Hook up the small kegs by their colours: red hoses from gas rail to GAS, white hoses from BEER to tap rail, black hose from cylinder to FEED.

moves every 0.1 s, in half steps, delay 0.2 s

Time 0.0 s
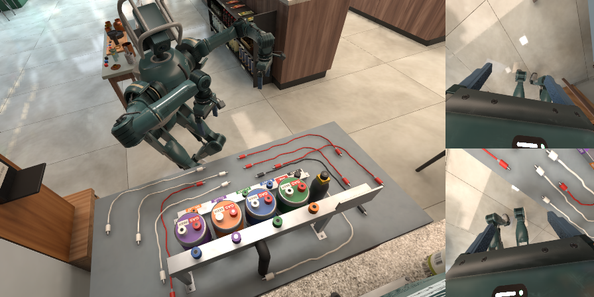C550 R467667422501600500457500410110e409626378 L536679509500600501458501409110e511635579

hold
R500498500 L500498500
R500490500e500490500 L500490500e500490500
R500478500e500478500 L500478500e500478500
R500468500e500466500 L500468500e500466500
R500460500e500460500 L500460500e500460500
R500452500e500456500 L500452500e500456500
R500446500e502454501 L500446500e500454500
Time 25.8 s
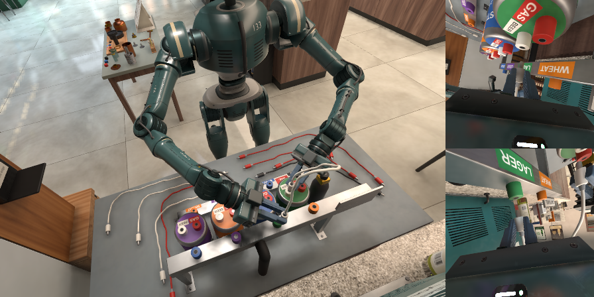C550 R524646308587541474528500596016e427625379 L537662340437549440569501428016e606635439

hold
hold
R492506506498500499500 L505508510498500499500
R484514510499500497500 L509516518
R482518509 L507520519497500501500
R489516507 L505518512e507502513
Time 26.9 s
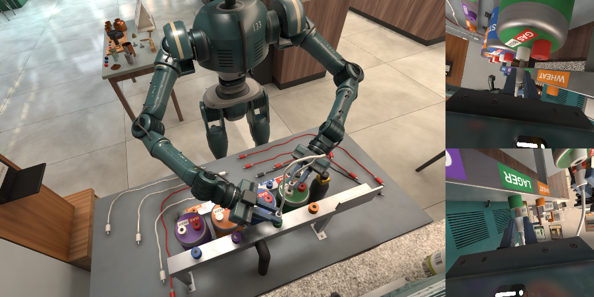C550 R521650310588540474528500596016e424627381 L538667343436548440569500427016e608636443

R502516501 L500516500
R500526500501500503500 L502522501503498499500
R500536500503500505500 L502530501506500495500
R500544500505498506500 L504538501508500494500
R500548500506498508500 L504542501510500495500
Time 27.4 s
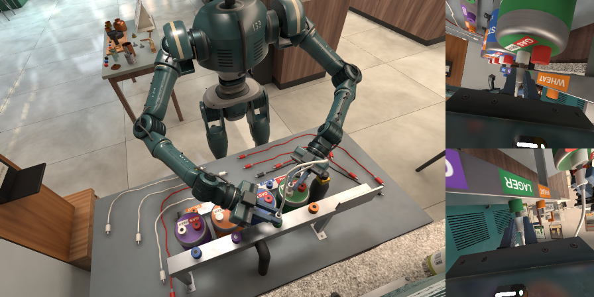C550 R522652310588539474528501596016e425629381 L538669343437547438569499428016e607638443

R498558499507498511500 L506552502512500495500
R498566499508498513500 L505560504513502493500
R498572499 L505562504
R498574499 L505564504515500492500
R498566499508500513500 L504554501
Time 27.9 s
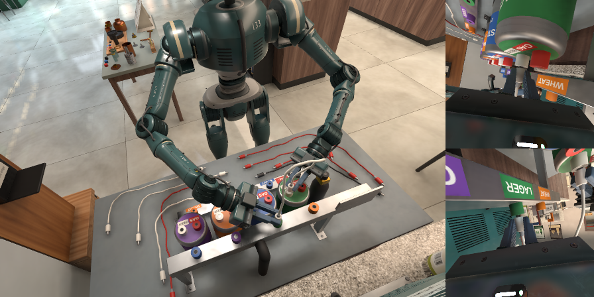C550 R522654310588539474528500596016e427630381 L538671343437547439569499428016e606639443

hold
hold
R498548499506500508500 L504540501508502494500
R500528500505500506500 L502526501505502497500
R500512500501500503500 L500510500501500498500
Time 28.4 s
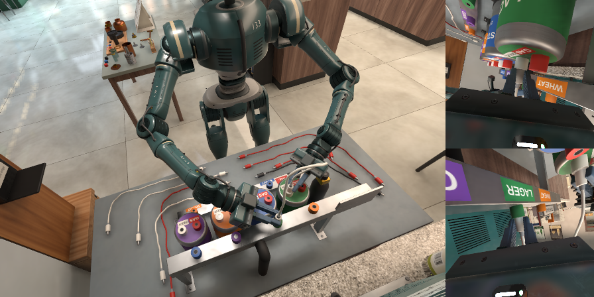C550 R522654310588540474528500596016e426630381 L538672343437548439569500428016e606639443

R502496501500500500500 L499496497498500499500
R502494501 L499494497
hold
hold
R502494501499500497514 L499494497497500501514
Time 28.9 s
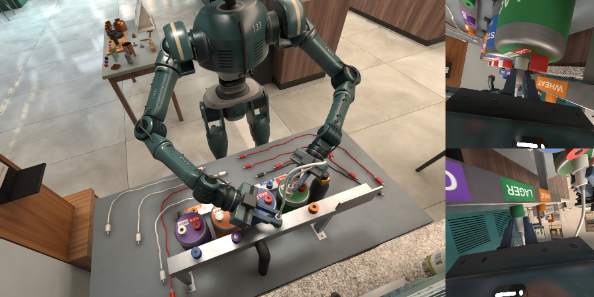C550 R522654310588540474528500596016e425630381 L538672343437548439569500428016e606639444

hold
hold
hold
R498504499
hold
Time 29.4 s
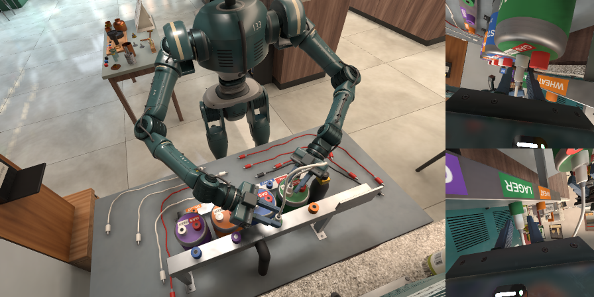C550 R522653310588539474528501596030e425630382 L538671343436547439569499428030e606639444

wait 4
R500502500
hold
R500502500
hold
R495500503 L503498503
R474490509 L517486518
R453480515501500503500 L532476537501504498500
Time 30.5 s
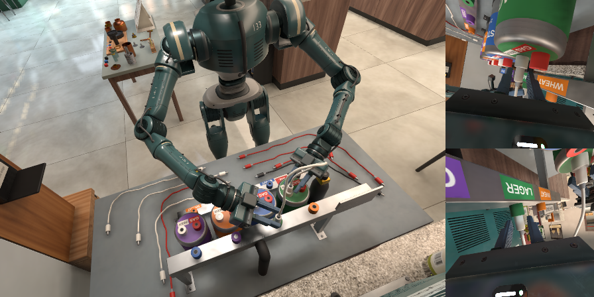C550 R522654310588539474528501596030e424630382 L538671343436547439569499428030e606639444

R448482519501500509500 L526474558503522497500
R456490520504500514500 L509478572504544493500
R469500518506500514500 L497486570505560491500
R479504512504498514500 L492492560505568491500
R486506512504498514500 L489496555504570493500
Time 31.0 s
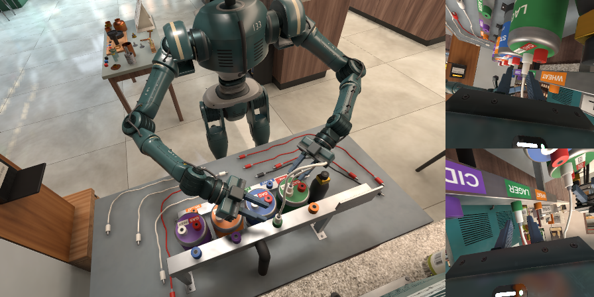C550 R511650314585545474529500596030e413624384 L543666356427551454553499415030e613635450

R486506510504500514500 L490498553503570490500e480482452
R488508513505500512500 L491500554501568490500e478478449
R488508511503500511500 L492502552499568489500
R488510513505500512500 L494506553497568489500
R488510513504500514504 L496506551497568489504
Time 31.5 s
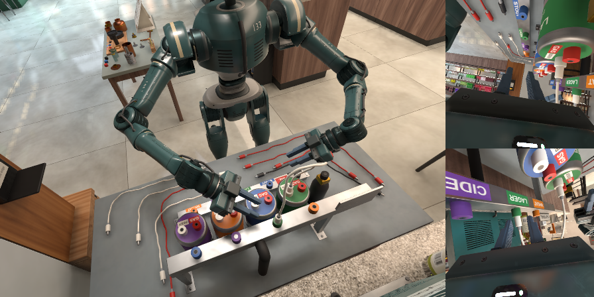C550 R507652317579556476528500596030e410620383 L541665371419558505493499400030e608631438

R488508513504506514500 L497510549497566489500
R488510513505512512503 L498510547495566490503
R487510508505522512500e485474502 L498512546492568491500
R485510508504532514503 L499514542492568491500e464480461
R485510508507538513500 L501516538492566491500e470468461
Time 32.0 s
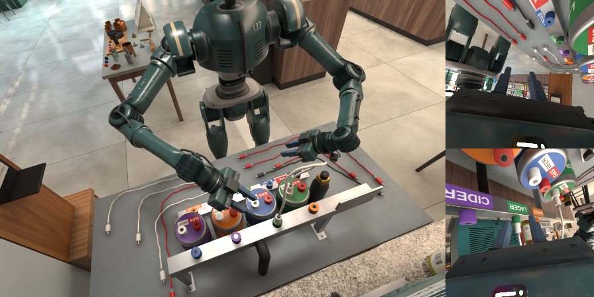C550 R504654320572565475533500595037e408617384 L540667383438565543442499418036e600628429

R484512510508540513500 L501518536492568493505e474454462
R485512508509540511500 L501520532491568495500e473446464
R485510508509540511505 L502522528489566496503e471450466
R485512508508540509500 L500524525488566498500e469464471
R487510508506540506500 L502524521490566499500e468470475
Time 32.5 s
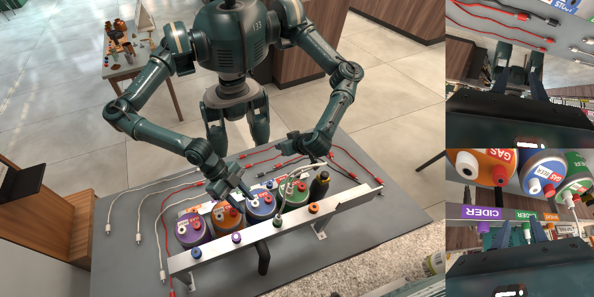C550 R500657322553574458561501579040e407612383 L540671392477572565405500468041e592619419

R487512508505540504500 L501526517489566501500e465478477
R487510507504538501503 L500526513489566503504
R490508505502536501500 L500528508489566503500
R490506505502532501500 L498530506491566503500
R492506506500524500500 L497528503492566506500
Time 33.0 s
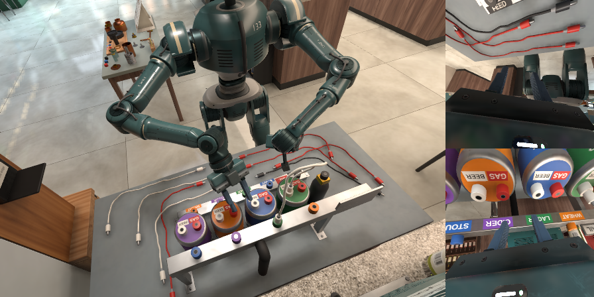C550 R496660325530579446587500549048e410614382 L540678398520580557406500533048e583612412

R492506506500516500500 L498528499491566508500e483494493
R494506506500510500500 L497530497491564508500e487492494
R496504505 L495530494493560508500
R496504505 L495528494496548507500
R497502503 L495522494496532505500
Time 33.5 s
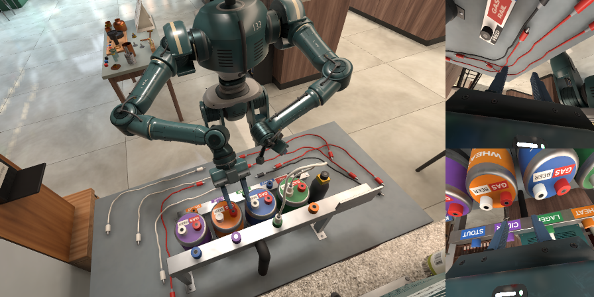C550 R494661326521579442594500534048e412616381 L540685398541584534437500577048e579611411

L497514497497516501500
hold
hold
hold
hold
